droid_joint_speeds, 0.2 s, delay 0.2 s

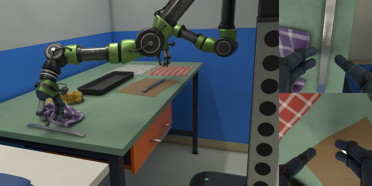R joints 11 -7 121 -17 -78 -155, 456 -322 897, 0 0 -100, -79 61 0, 33, tips 0 -26 146, 12 25 147, -12 24 146. L joints 24 34 57 -36 -73 -113, 623 527 846, 0 -1 -100, 7 100 -1, 31, tips 0 25 146, 12 -23 147, -12 -23 147. Torso joints 648. Base. Camera -39 1265 1204, 37 -89 -28, -93 -37 -5

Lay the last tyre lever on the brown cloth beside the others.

[0.00, 0.00, 0.00, 0.00, 0.00, 0.00, 0.73, 0.000, 0.000, 0.000, 0.000, 0.000, 0.000, 0.000, 0.000, 0.000, 0.01, 0.01, -0.12, -0.01, 0.12, 0.06, 0.75, 0.000, 0.000, 0.000, 0.000, 0.000, 0.000, 0.000, 0.000, 0.000, 0.000, 0.000, 0.000, 0.00]
